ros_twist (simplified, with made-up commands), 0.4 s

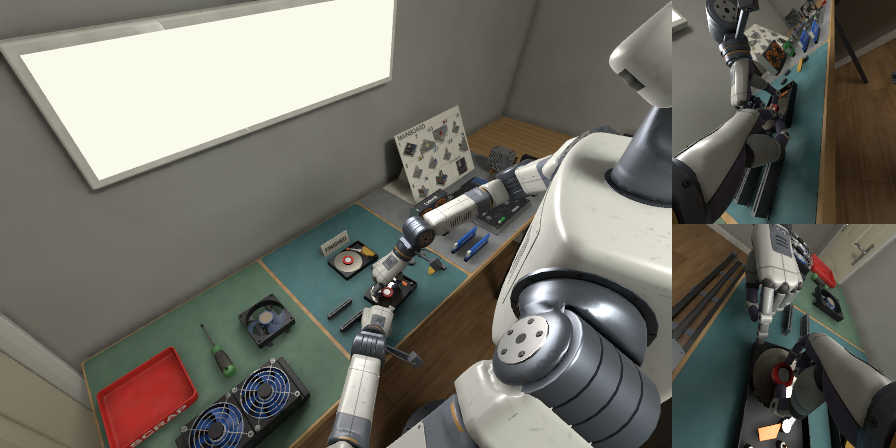R 402 -115 18, 0 0 -100, 47 88 0, 20, tips 16 22 106, 17 70 107, 6 43 70, -10 41 62, -21 40 56. L 359 -1 10, 16 -23 -96, -25 93 -27, 0, tips 33 -78 95, 29 -110 121, 5 -41 64, -10 -38 59, -22 -37 55. Base. Camera 160 446 837, 45 -60 -66, -82 -57 -4

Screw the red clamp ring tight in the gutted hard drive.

right_twist: {linear: {x: -0.001, y: 0.001, z: 0.000}, angular: {x: 0.00, y: 0.01, z: -1.92}}
right_gripper: {position: 0.005}
right_thumb: {thumb_x: 0.000, thumb_y: 0.000, thumb_z: 0.000}
right_index: {index_x: 0.000, index_y: 0.000, index_z: 0.000}
right_middle: {middle_x: 0.000, middle_y: 0.000, middle_z: 0.000}
right_ring: {ring_x: 0.000, ring_y: 0.000, ring_z: 0.000}
right_little: {little_x: 0.000, little_y: 0.000, little_z: 0.000}
left_twist: {linear: {x: 0.000, y: 0.000, z: 0.000}, angular: {x: 0.00, y: 0.00, z: 0.00}}
left_gripper: {position: 0.000}
left_thumb: {thumb_x: 0.000, thumb_y: 0.000, thumb_z: 0.000}
left_index: {index_x: 0.000, index_y: 0.003, index_z: -0.001}
left_middle: {middle_x: 0.000, middle_y: 0.000, middle_z: 0.000}
left_ring: {ring_x: 0.000, ring_y: 0.000, ring_z: 0.000}
left_little: {little_x: 0.000, little_y: 0.000, little_z: 0.000}
cmd_vel: {linear: {x: 0.000, y: 0.000}, angular: {z: 0.000}}
